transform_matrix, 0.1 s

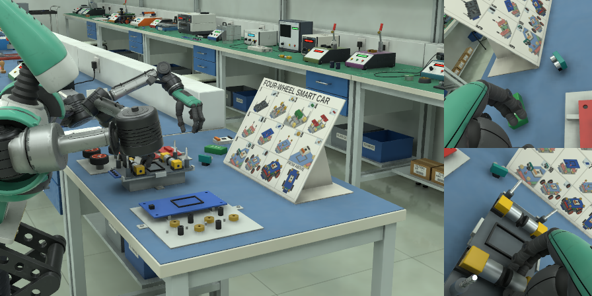R 388 97 63, 0 -1 -100, 98 21 0, 19, tips 15 28 125, 23 61 126, 7 63 126, -10 43 56, -22 42 51. L 582 453 75, 1 -13 -99, -75 65 -9, 32, tips 15 -23 125, 24 -71 126, 7 -70 126, -10 -40 66, -21 -39 60. Base. Camera 335 -1601 583, 17 95 -27, 98 -17 -1
right matrix: -0.211 0.977 -0.001 0.388 0.977 0.211 -0.012 0.097 -0.011 -0.003 -1.000 0.063; gripper: 0.019; thumb: 0.015 0.028 0.125; index: 0.023 0.061 0.126; middle: 0.007 0.063 0.126; ring: -0.010 0.043 0.056; little: -0.022 0.042 0.051
left matrix: -0.657 -0.754 0.006 0.582 -0.748 0.650 -0.131 0.453 0.095 -0.091 -0.991 0.075; gripper: 0.032; thumb: 0.015 -0.023 0.125; index: 0.024 -0.071 0.126; middle: 0.007 -0.070 0.126; ring: -0.010 -0.040 0.066; little: -0.021 -0.039 0.060
base: 0.000 0.000 0.000

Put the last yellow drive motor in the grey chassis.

right matrix: -0.210 0.978 -0.002 0.388 0.978 0.210 -0.011 0.098 -0.011 -0.004 -1.000 0.063; gripper: 0.004; thumb: 0.019 0.044 0.121; index: 0.023 0.053 0.123; middle: 0.006 0.056 0.123; ring: -0.011 0.043 0.056; little: -0.021 0.041 0.052
left matrix: -0.683 -0.730 0.000 0.604 -0.727 0.680 -0.093 0.424 0.068 -0.064 -0.996 0.082; ring: -0.010 -0.040 0.065; little: -0.021 -0.040 0.059
